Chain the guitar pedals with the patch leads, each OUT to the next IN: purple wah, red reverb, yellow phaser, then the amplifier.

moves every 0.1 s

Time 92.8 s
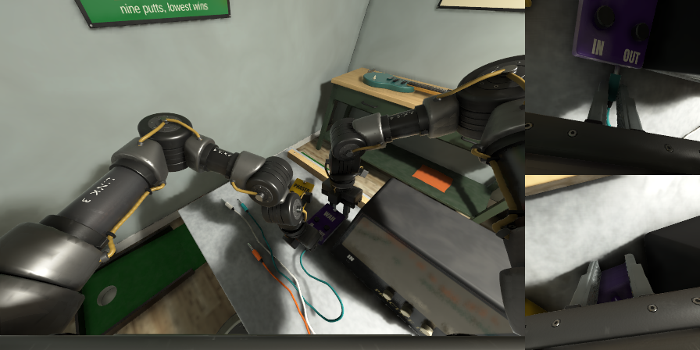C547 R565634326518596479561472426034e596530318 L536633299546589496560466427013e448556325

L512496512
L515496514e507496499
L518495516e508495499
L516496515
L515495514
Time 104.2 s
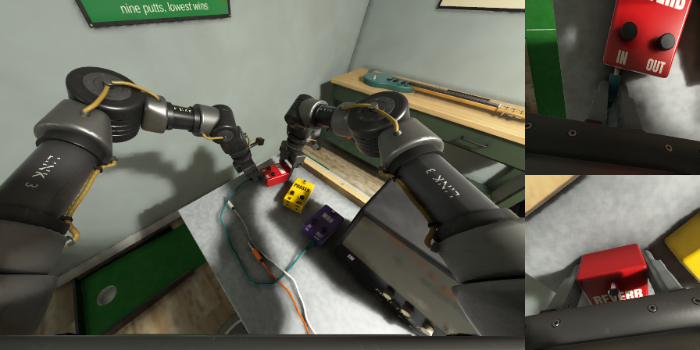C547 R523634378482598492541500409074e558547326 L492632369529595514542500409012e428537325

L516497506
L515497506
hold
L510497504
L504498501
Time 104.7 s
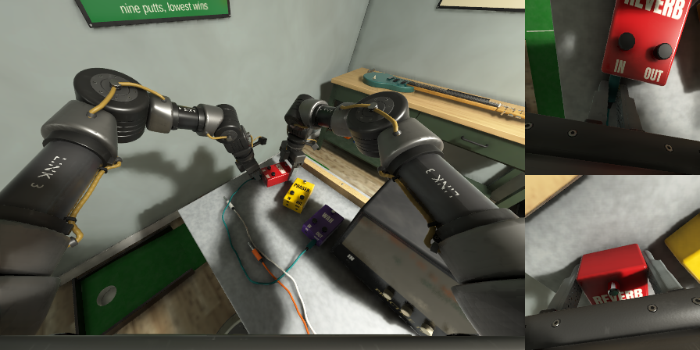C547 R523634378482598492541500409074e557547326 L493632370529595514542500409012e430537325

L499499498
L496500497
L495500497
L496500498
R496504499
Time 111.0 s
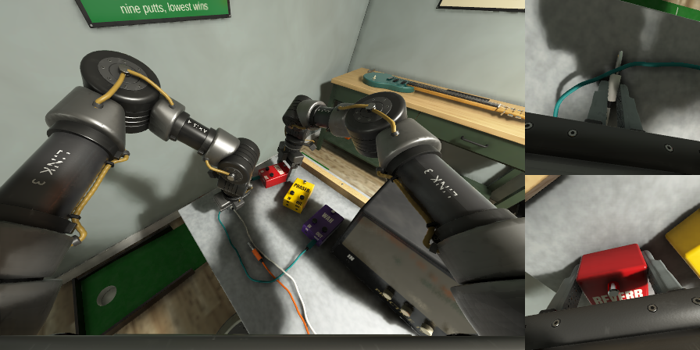C547 R521635377482598492543500409074e557547326 L469636337479594527578500563013e439531324

hold
hold
hold
L501500500
L505498495
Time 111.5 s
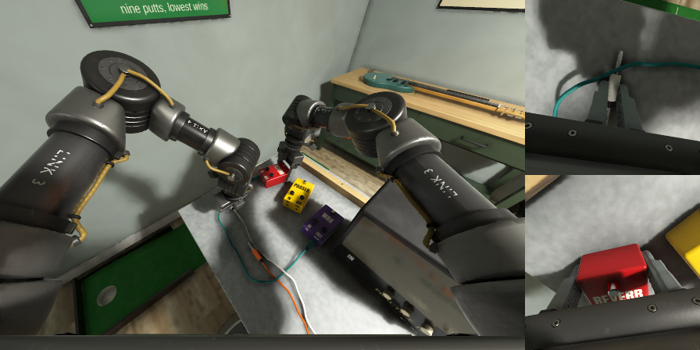C547 R521635377482598492543500409074e557547326 L469636337479594527578500563013e439531324

L510496489
L514496484
L514494483
L510486489500501500500
L506477495500503500500
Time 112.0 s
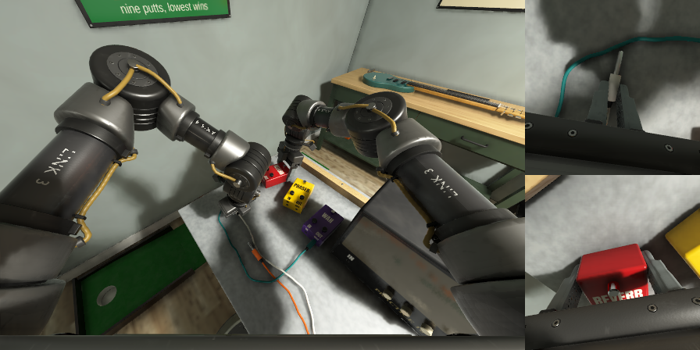C547 R520635377482598491543500409074e556547326 L475632330479594527578500562013e445528322

L504476502500509500500
L503480505499516500500
L504483510499523500500
L504484513500527500500e481484495
L504485516500531500500
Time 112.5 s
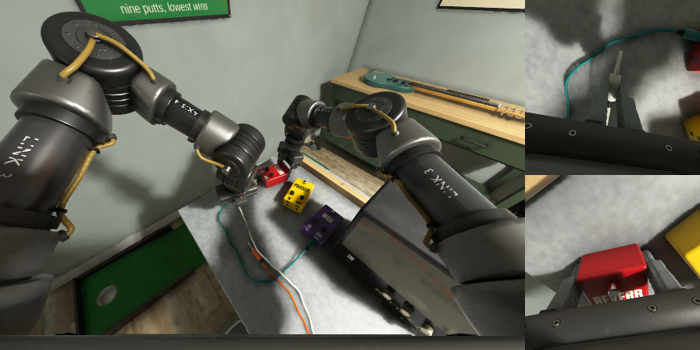C547 R521635377482598491543500410074e557547326 L477621333488594532594500535013e439519320

L505487517500533500500
L505491518500535500500
L505493518500535499500
L505497518500535499500
L505500518500535500500e470507499
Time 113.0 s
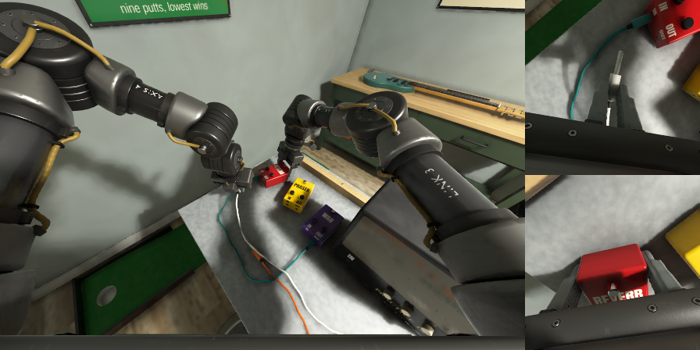C547 R521634377482598491543500409074e557547326 L480616342509594533597500475013e422518319

L505504518500535500500e475510500
L505507517500535500500e478511500
L504511516500534500500
L503513515500532500500
L504514513500529499500
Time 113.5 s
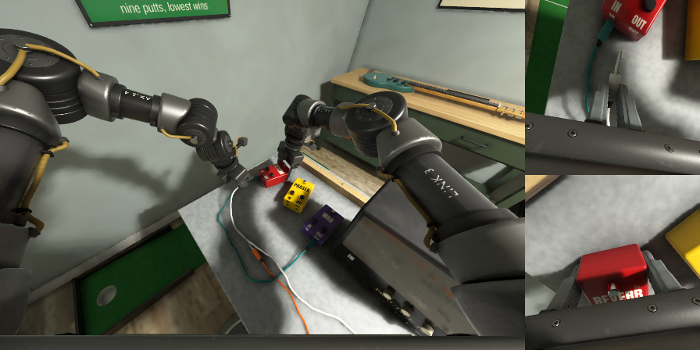C547 R521635377482598492543500409074e557547326 L482620350525594522565500424013e413524320

L504516511500524499500
L505518510501517500500
L507520510501510500500
L508520508500505500500
L507518505
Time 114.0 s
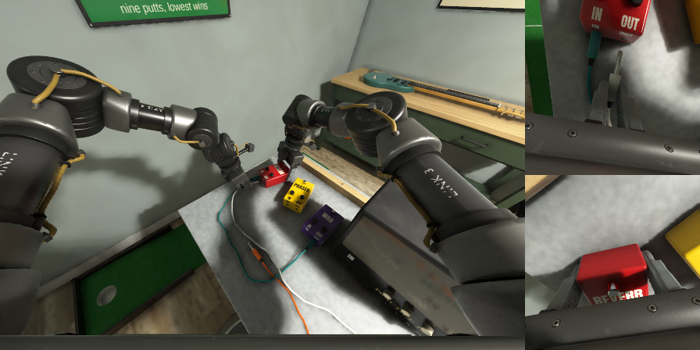C547 R521635377482598492543500409074e557547326 L485630355531594514542500409013e414533322

L504511503
hold
L501500501
hold
hold
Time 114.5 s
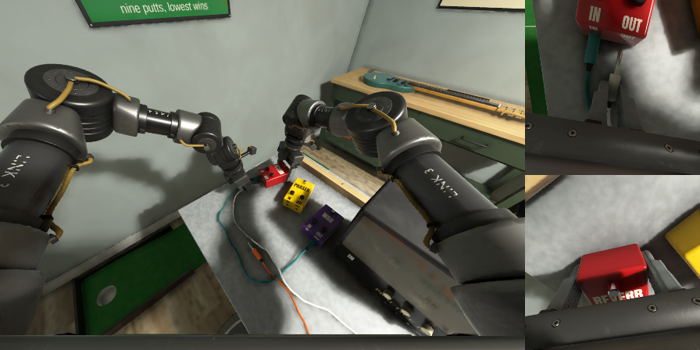C547 R521635377482598492542500409074e557547326 L486632356531594514542500409013e416535323

hold
L503500501
L506500502
L508500503
L507501503
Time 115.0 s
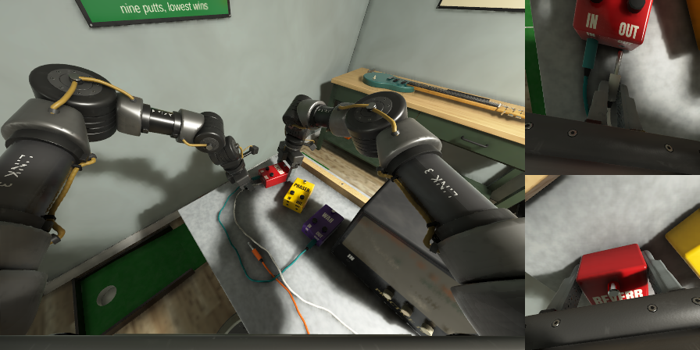C547 R521635377482598492542500409074e557547326 L488632356531594514542500409013e418535323

L507501504500499500500
L507501504
L509500504
L510500505
L511499506e513497501
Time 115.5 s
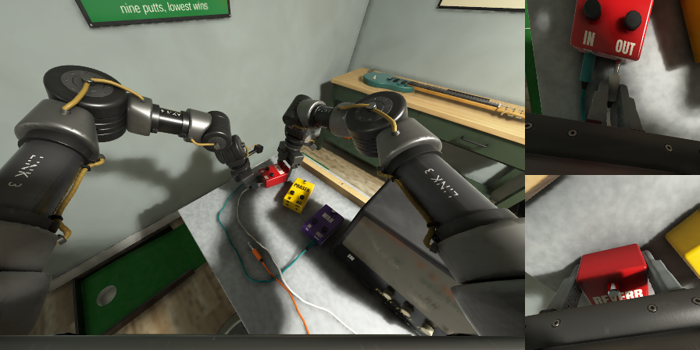C547 R521635377482598492543500410074e557547326 L492632358531594514543500410013e422536324

L512498507e513497501
L514498507
L515497507501500499500
L516497507
L515497508
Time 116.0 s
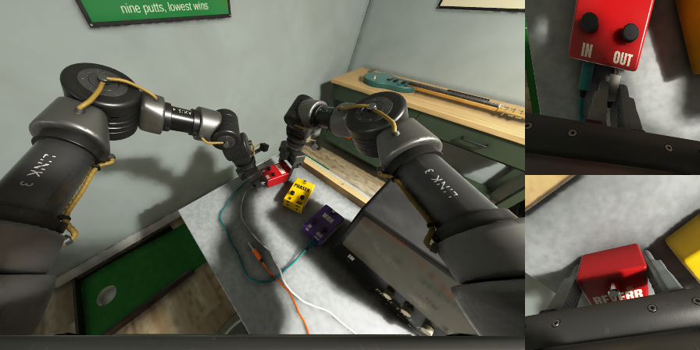C547 R522635378482598491543500410074e557547326 L496632360529595514543500410013e428535324

L514497507
L512497506
L511497505
L509497504
L504498502
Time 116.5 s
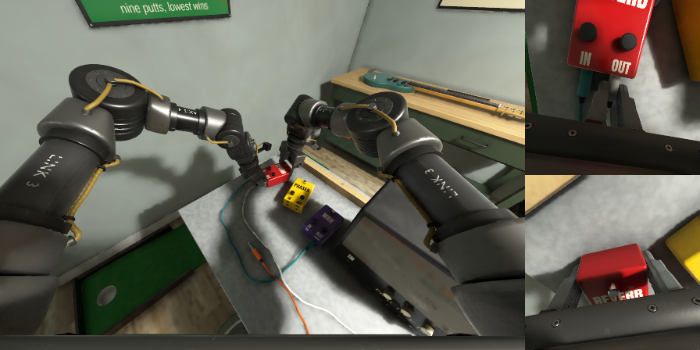C547 R523635378482598492542500409074e557547326 L498632361529595513543500410013e430536325

L498499499
L494499497
L493500496
L495499497
hold
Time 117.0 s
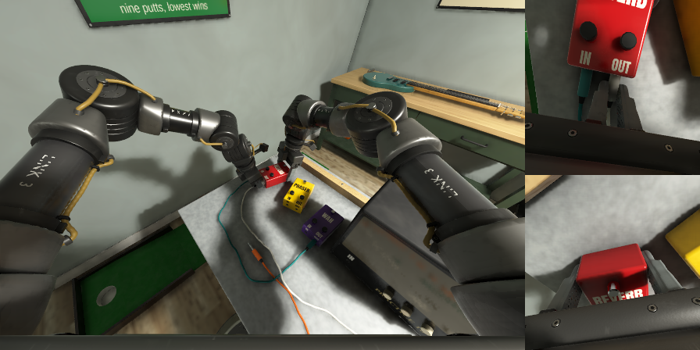C547 R521635377482598491543500410074e557547326 L496633360531594515543501410013e427536324

L498499499
hold
hold
L500500500500500500500
hold
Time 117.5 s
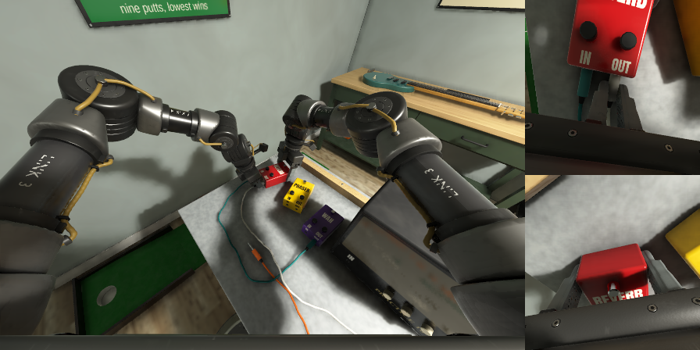C547 R521635377482598491543500409074e557547326 L496633360531594515543501410013e426536324

hold
hold
R500501500500500501516 L499500500500500500512
R500499500 L499498499
L496487495500501500500
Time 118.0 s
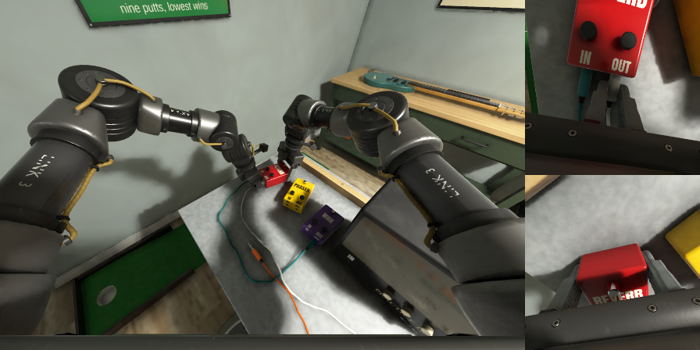C547 R521635377482598491543500410079e557547326 L495632360531594515543501410022e426536324

R500496500 L496476487500503499510
R500485500 L501475471500508498500
R500470499500500500500 L508481455501514497500
R501456496500496499500 L514485444502520495500
R502448490501492497500 L516488439501524494500e489491496
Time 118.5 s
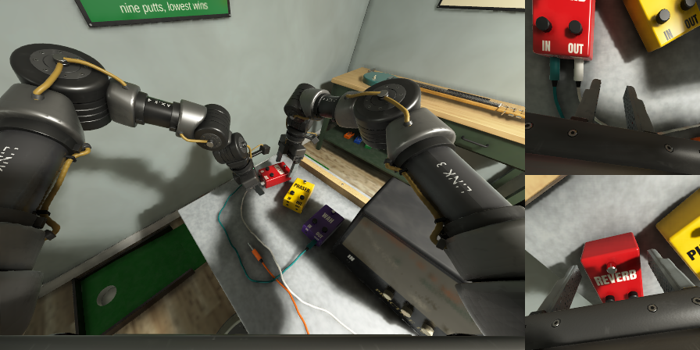C547 R521624376482598491544500410090e558539325 L497622343537592511526501403032e419528321

R504444483502486496500 L517490439500525493500e493494497
R505442476503482496500 L516491440500524493500
R507442472504478495500 L514491445499521494500
R507442471504477494500 L513492451499518496500
R506444472504477495500 L511494459499513497500
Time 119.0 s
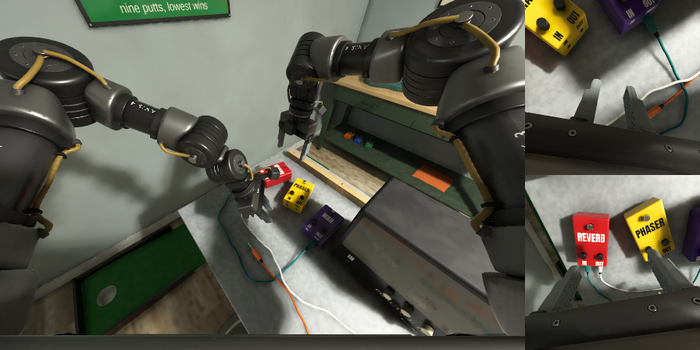C547 R523594365493600493571501429090e564513317 L505617314547588494487500401032e417526321

R506446473504478496500 L509495466499509497500
R506451475504481497500e507457474 L505496480499505498500
R504457478503485497500e504463474
R503463481502489498500
R503470485502492499500
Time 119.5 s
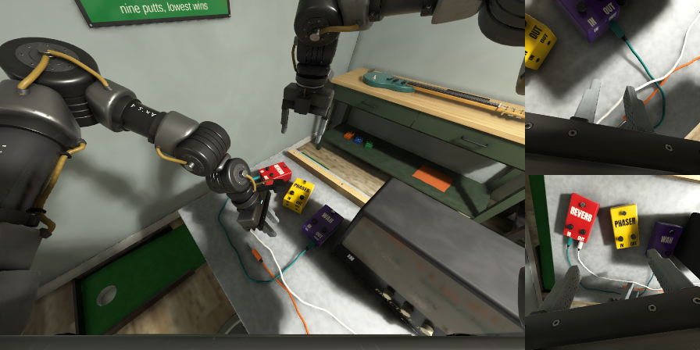C547 R526570352500600499589500454090e568493305 L508616305549586489478500402032e419526321

R502482491
hold
hold
hold
hold
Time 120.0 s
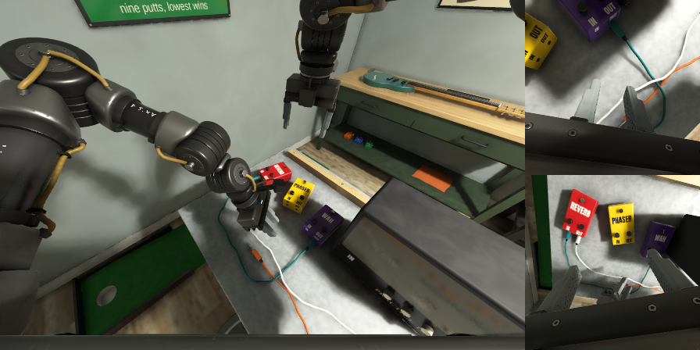C547 R527566350500600500590500457090e569490302 L507616305549586489478500402032e419526321

L500500499
hold
L501500498
hold
L500500499
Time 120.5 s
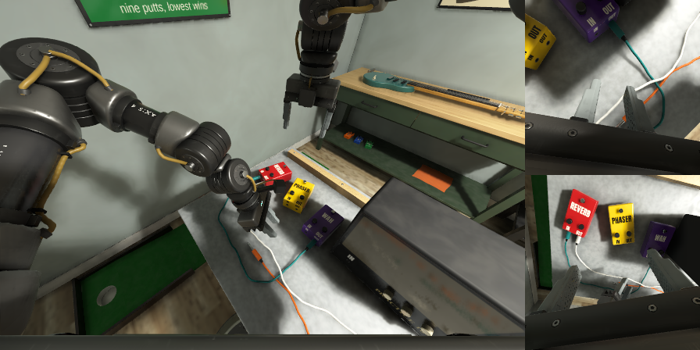C547 R527566350500600500590500457090e569490302 L508616304549586489478500402032e419526321

hold
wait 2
B497500496
B489500484
B478501468
R503498496 B468501452
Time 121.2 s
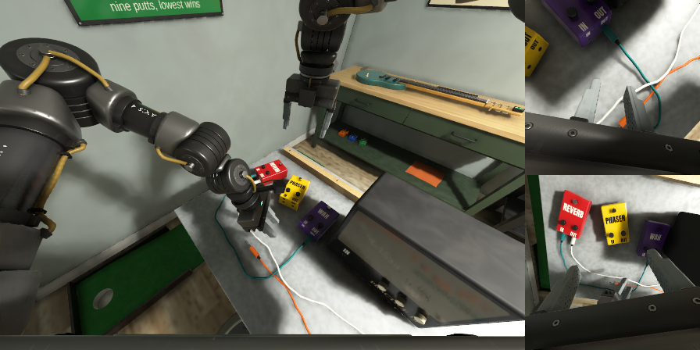C547 R527566350500600500590500457090e570489301 L508616304549586489478500402032e420526320

L503498496 B459502441
R503497496 Le504496499 B455503434
B453503432
R499500500 L499500500 B454503435
R498500500500500499500 B459502444
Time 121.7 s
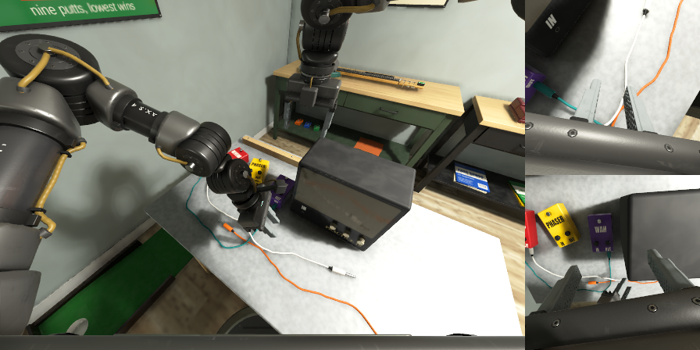C547 R527566350499600500590501457090e569490302 L508616304549587489478500402032e419525321

B467502454
B477501467
B489501484
R497502503 L498502503500500500500
hold
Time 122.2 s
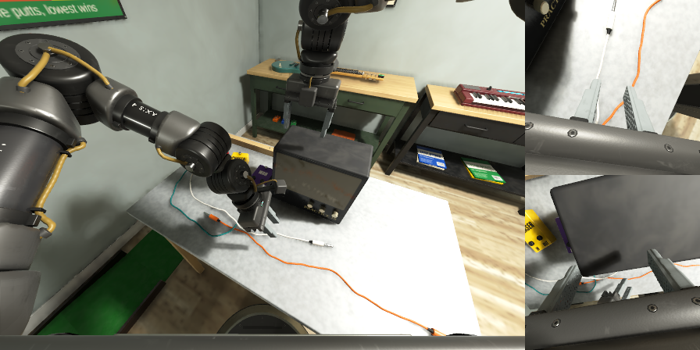C547 R527565350500600500590500457090e568490302 L508616304549587489478500402032e420525321

hold
R501499499 L500499499
hold
hold
hold
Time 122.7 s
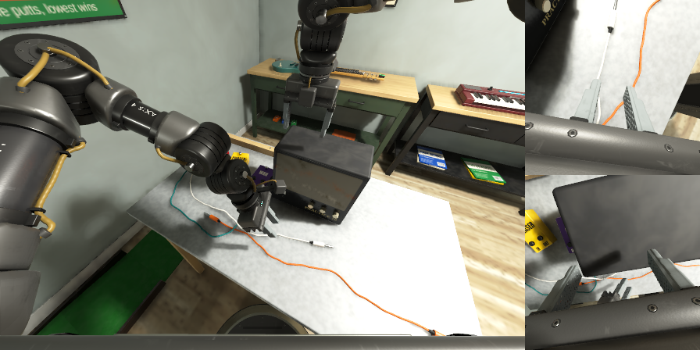C547 R527566350500600500590500457090e568490302 L507616304549587489478500402032e419525321

hold
hold
hold
L513503499 B500500500
L526506499
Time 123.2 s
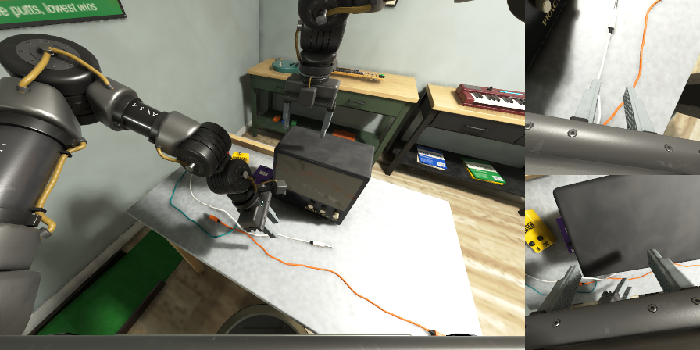C547 R527566350500600500590500457090e569490302 L509616304549587489478500402032e422525321

L539509498
L545510498
L546510497e546509502
L543509497e544508499
L538508497
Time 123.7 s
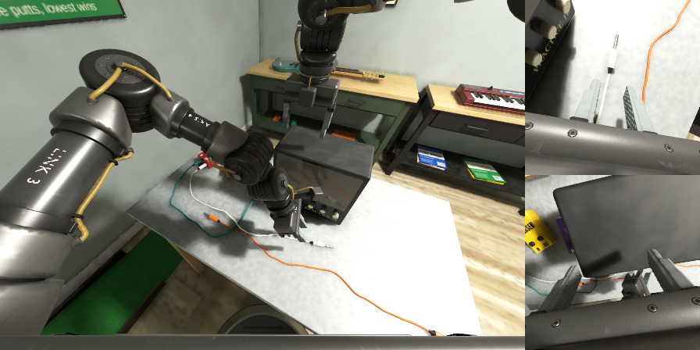C547 R527566350500600500590500457090e568490302 L531621303549587489478500402032e443530323

L534507498
L528506498500499500500
L522505499
L513502499
hold
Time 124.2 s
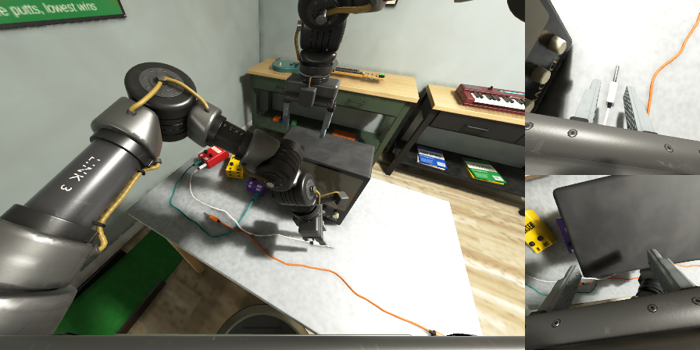C547 R527566350500600500590500457090e568489302 L544624302548587489479500402032e456534321

hold
L499500500
hold
hold
hold
L500500501
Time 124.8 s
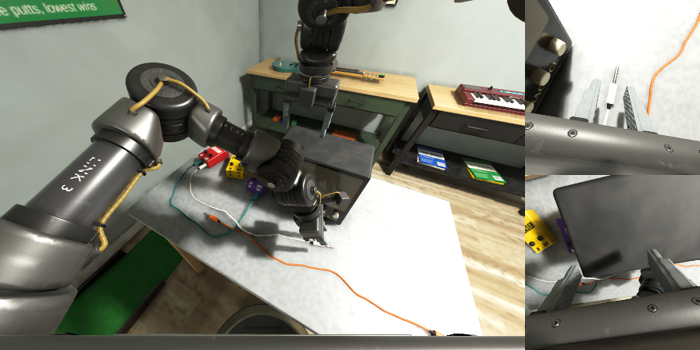C547 R527566350500600500590500457090e568489302 L544624302549587490479500402032e456534321

hold
hold
hold
R499500502500499500500 L496509498
R498500503 L493518496500501500500
R498500503 L493522497
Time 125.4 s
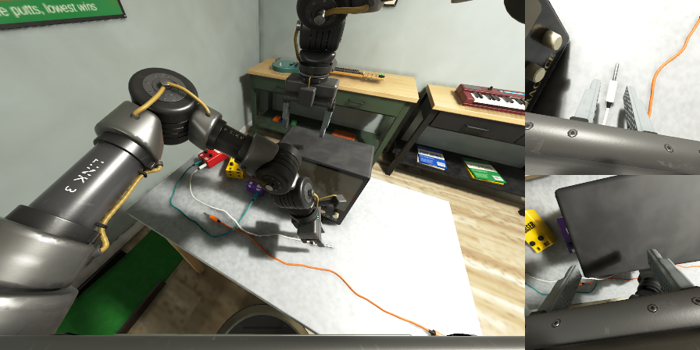C547 R526566351500600500591500458090e567490302 L543628302549587489478500402032e456537322

L495520499
L498516499
R500500499 L500513499500500500468
hold
L500502500
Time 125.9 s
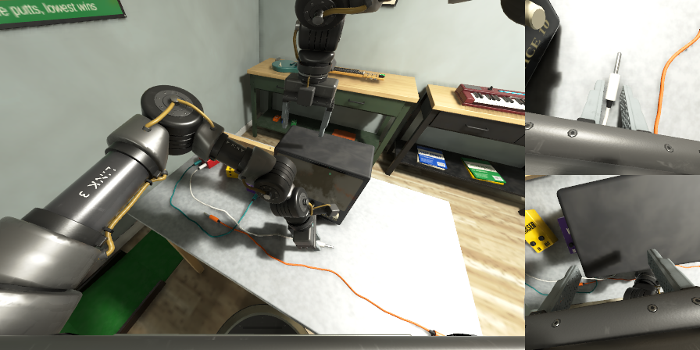C547 R526566351500600500591500458090e567490302 L542635301549587489478500402015e456543323

hold
hold
hold
L500498500
L500487500
L498476501500499500500e496478498
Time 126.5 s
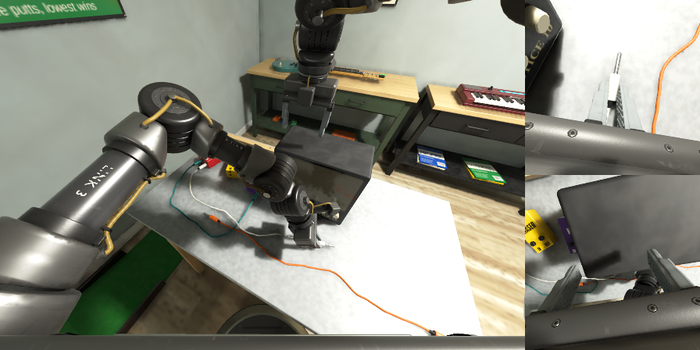C547 R526566351500600500591500458090e567490302 L542632301549587489478500402013e455542323

L491471505500494500500e490473498
L483473509500488500500
L475481514500482500500
L469489518500478500500
L465493521500474500500
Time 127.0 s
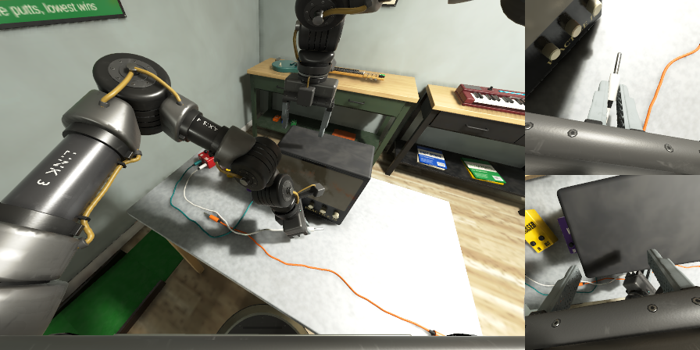C547 R526566351500600500591500458090e567490302 L530622308550587503507500400013e445531323

L463494521500473500500
L464494520500474500500
L466494519500477501500e484483496
L469494517500481501500
L473495514500486500500
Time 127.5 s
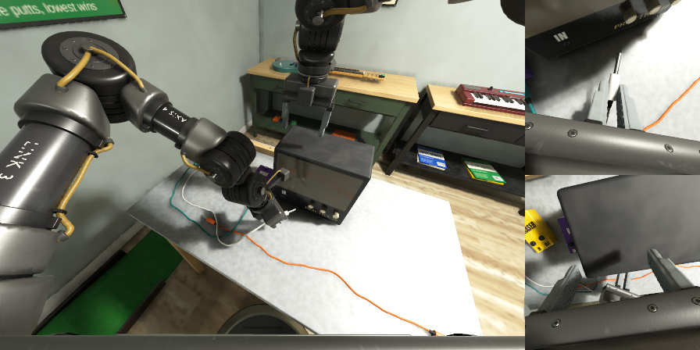C547 R526566351500600500591500458090e567490302 L513619318545587523546500411013e434525322

L484497508500493500500
L494499504
L499500501
hold
hold
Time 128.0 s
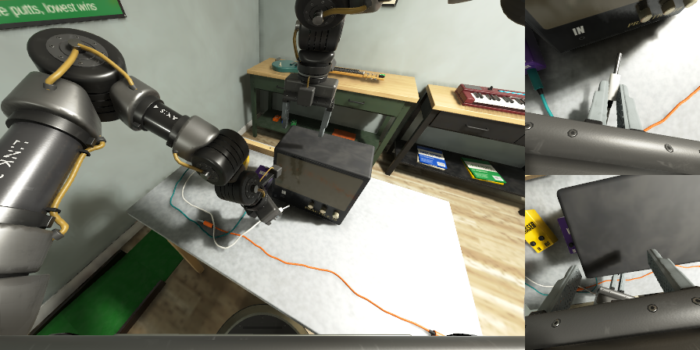C547 R526566351500600500591500458090e567490302 L510618319544587524549500413013e431524322

B503500505
B511500518
R499500501 L499500501500499500500 B522501536
B532501551
R496502505499499500500 B536502557
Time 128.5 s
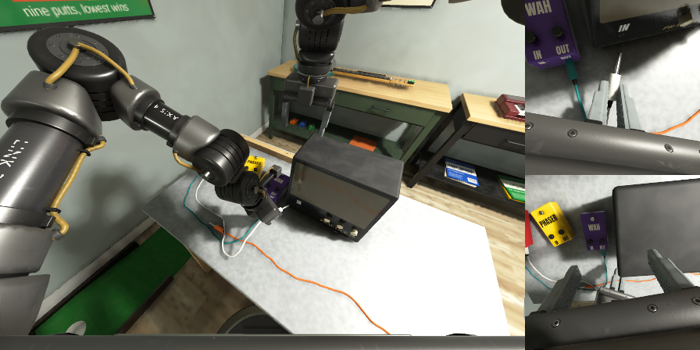C547 R526565351500600500591500458090e569490299 L509618320543587525550500413013e433523321

B536502557
B531501550
B522501535
B510500518
R503498496
